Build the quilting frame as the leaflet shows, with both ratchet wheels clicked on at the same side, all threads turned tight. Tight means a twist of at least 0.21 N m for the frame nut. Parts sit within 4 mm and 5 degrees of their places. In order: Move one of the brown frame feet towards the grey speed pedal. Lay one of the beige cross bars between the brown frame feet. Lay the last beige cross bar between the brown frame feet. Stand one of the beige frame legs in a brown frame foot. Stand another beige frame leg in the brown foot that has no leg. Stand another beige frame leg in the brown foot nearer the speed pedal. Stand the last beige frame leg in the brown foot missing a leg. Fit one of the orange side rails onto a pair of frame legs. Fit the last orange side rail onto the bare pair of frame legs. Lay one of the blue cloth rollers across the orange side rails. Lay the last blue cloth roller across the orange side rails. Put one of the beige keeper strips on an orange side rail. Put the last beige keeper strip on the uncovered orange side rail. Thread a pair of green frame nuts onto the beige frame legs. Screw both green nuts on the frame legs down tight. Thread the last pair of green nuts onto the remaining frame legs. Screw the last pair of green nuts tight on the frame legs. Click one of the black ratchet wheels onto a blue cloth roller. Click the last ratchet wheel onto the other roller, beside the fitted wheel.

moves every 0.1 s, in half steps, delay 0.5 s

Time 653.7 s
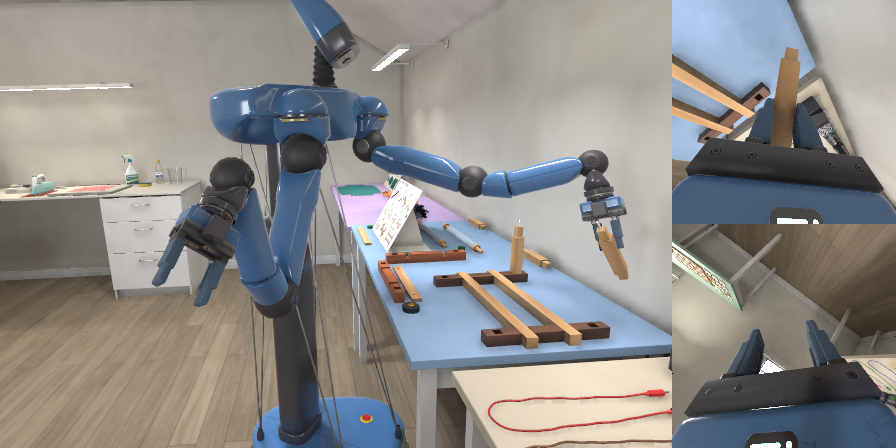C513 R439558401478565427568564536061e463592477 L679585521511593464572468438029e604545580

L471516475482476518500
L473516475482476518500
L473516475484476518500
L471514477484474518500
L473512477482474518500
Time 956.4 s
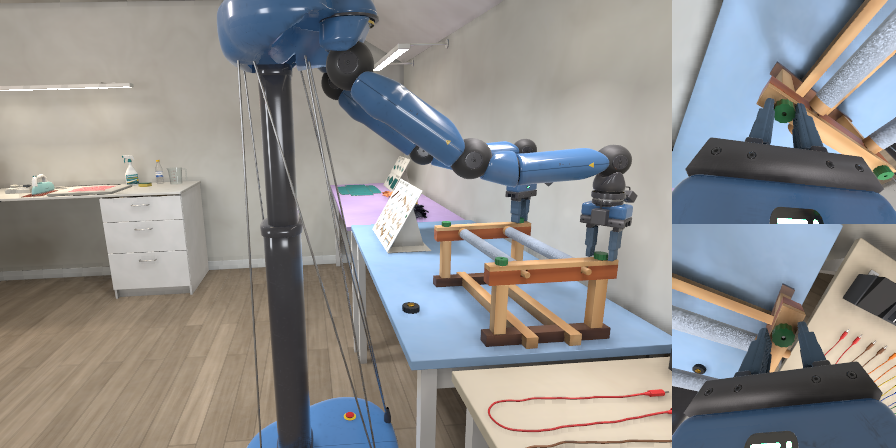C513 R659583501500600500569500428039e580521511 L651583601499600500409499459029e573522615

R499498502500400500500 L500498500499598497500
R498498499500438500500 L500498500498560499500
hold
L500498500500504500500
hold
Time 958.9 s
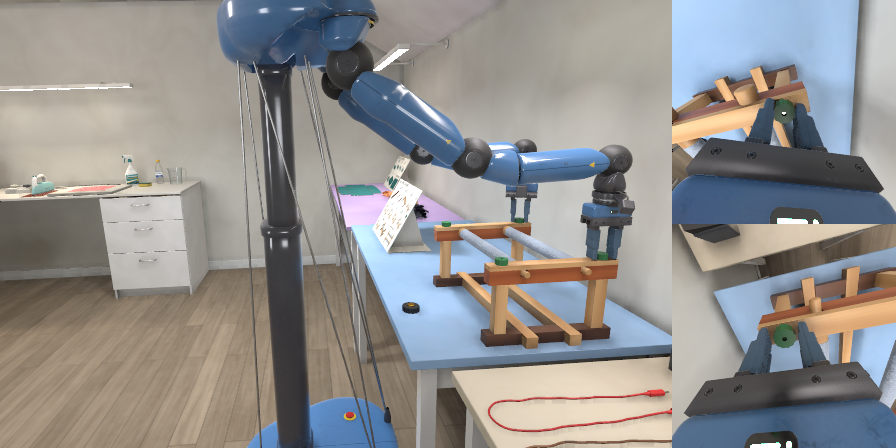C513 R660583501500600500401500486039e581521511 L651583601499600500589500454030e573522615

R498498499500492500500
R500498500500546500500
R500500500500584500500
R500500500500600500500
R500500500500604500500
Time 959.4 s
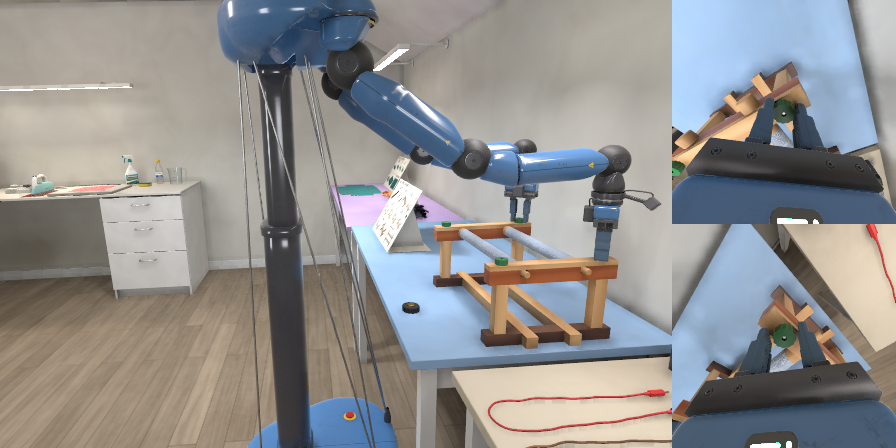C513 R660583501500600500454500411039e580521511 L651583601500600499579500439029e573522615

R500500500500604500500
R500500500500604500500
R500500500500604500500
R500500500500604500500
R500500500500606500500
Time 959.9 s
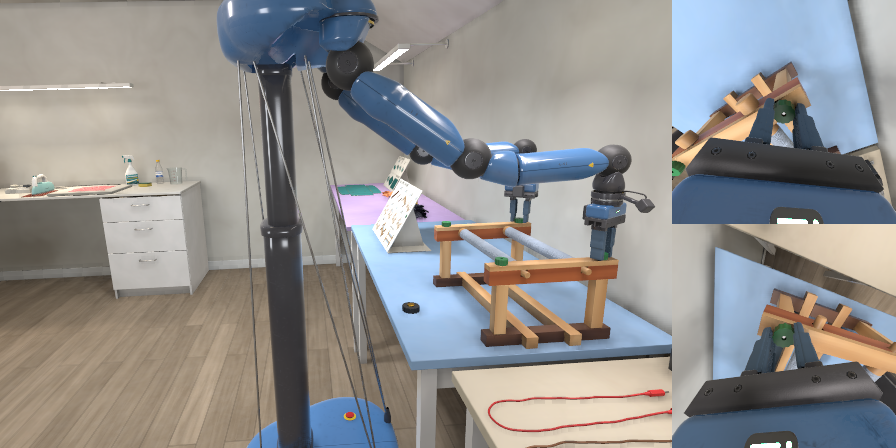C513 R659583501500600500411500454029e580521511 L651583601500600499579500439029e573522615

R500500500500604500500
R500500500500604500500
R500500500500604500500
R500500500500604500500
R500500500500604500500
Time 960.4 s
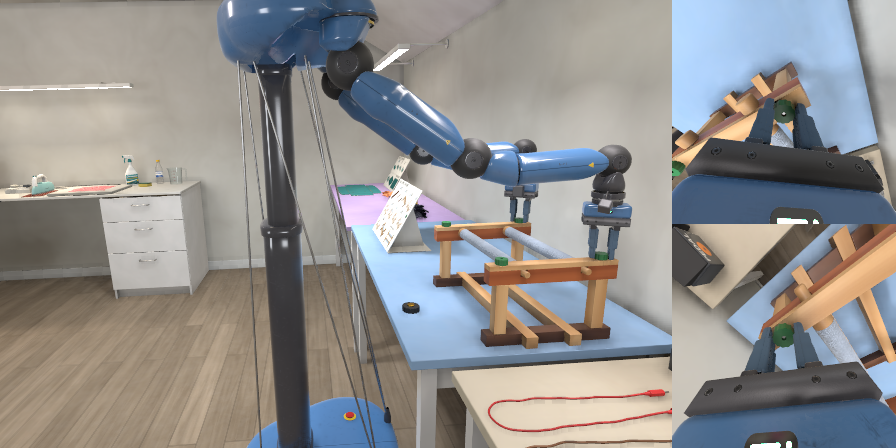C513 R659583501500600500413500550029e580521511 L651583601500600499579500439029e573522615

R500500500500604500500
R500500500500604500500
R500500500500604500500
R500500500500604500500
R500500500500604500500
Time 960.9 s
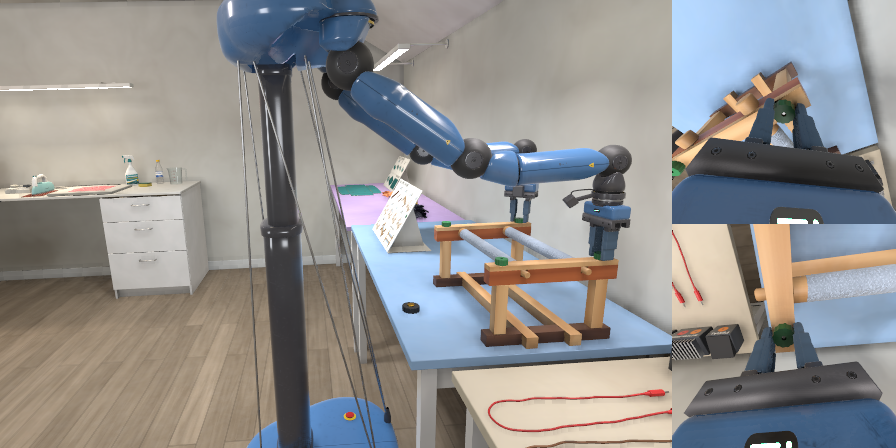C513 R659583501500600500495500600029e580521511 L651583601500600499579500439029e573522615

R500500500500604500500
R500500500500604500500
R500500500500598500500
R500500500500562500500
hold
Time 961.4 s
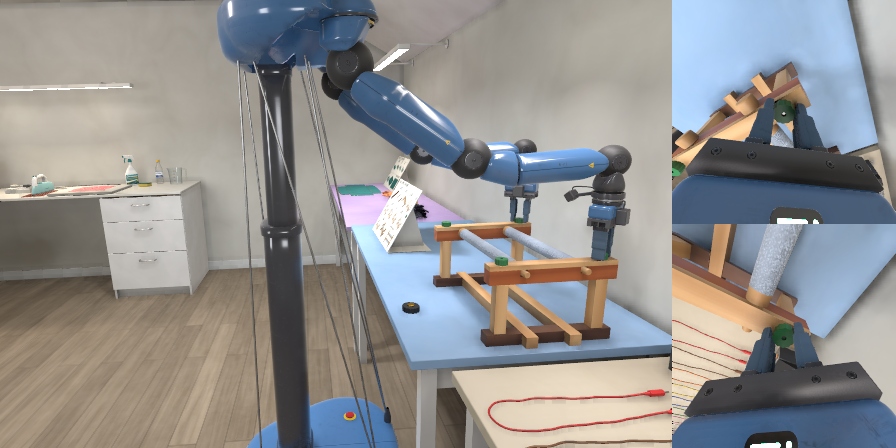C513 R659583501500600500581500559029e580521511 L651583601500600499579500439029e573522615

hold
hold
R500500500500502500500 L500498500501540498500
L500500500501580498500
L498500499500594500500
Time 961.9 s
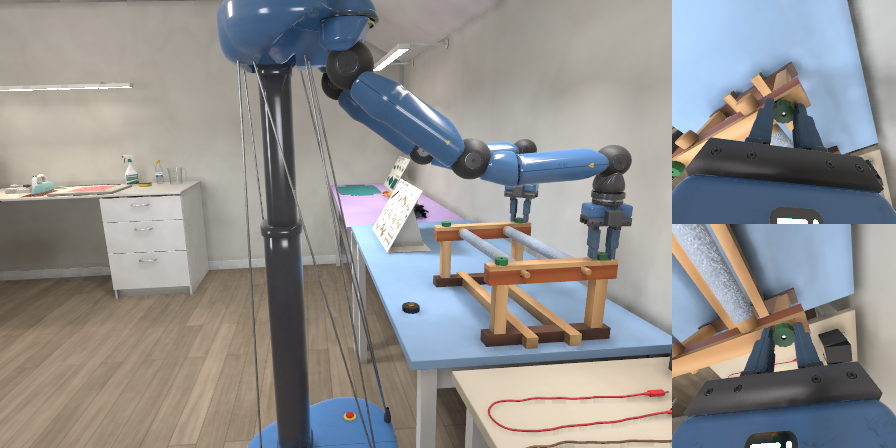C513 R659583501500600500599500488030e580521511 L651583601500600499579500439029e573522615

L498500499500588500500
L500500500498556499500
hold
hold
hold
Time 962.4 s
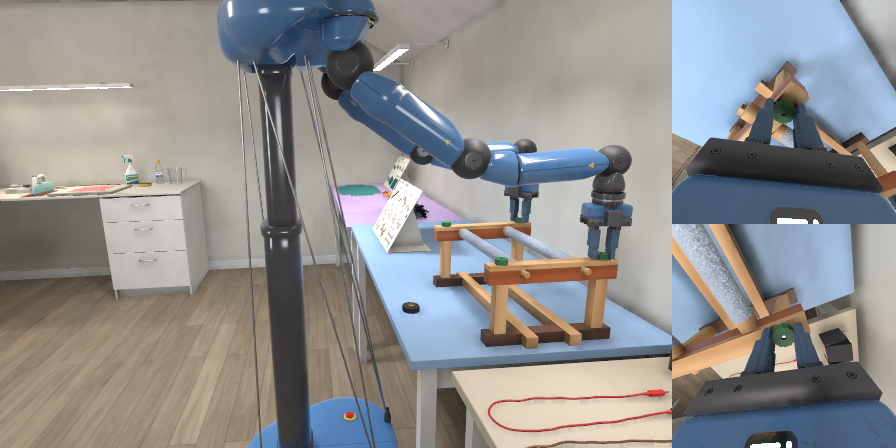C513 R659583501500600500599500487029e580521511 L651583601500600500551500414030e573522615

L499500502500518500500
L499500502500532500510
hold
L497500501500498500500
L498500499500460500500
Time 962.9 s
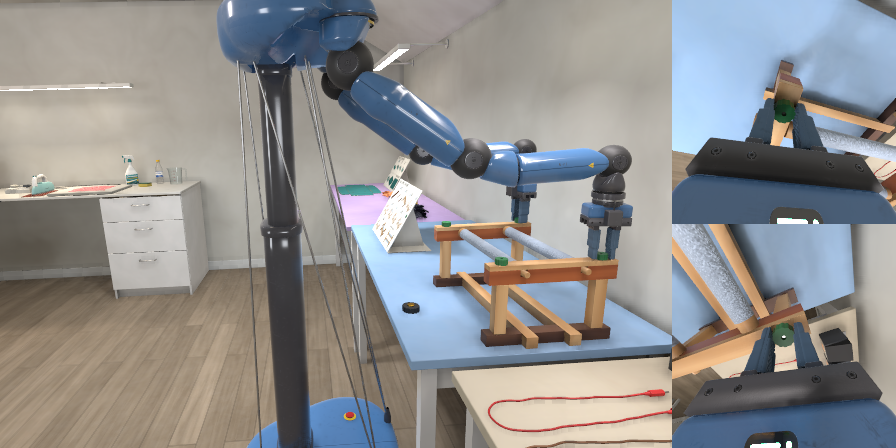C513 R659583501500600500599500487029e580521511 L651583601500600499519499402029e573522615

L500498500500428500500
L500498500500414500500
L500500500500412500500
L500500500500412500500
L500500500499420502486
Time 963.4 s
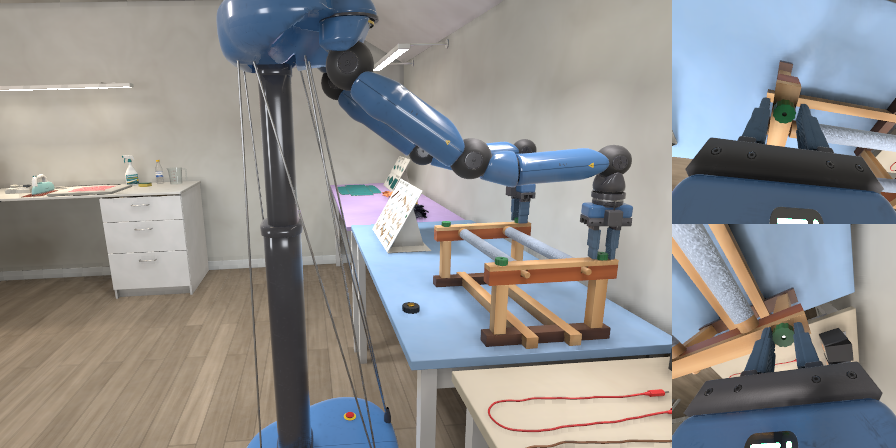C513 R659583501500600500599500487029e580521511 L651583601500600499513499401039e573522615

L500500500499454502500
L500498500500494500500
L500500500500532500500
L500500500500558500500
L499500502500568500500
